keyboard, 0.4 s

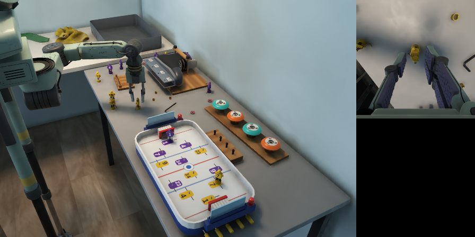R -192 782 1257, 0 100 0, 99 0 11, 34. Base. Camera 1608, 0 59 81, 100 0 0

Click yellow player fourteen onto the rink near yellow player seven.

> f7
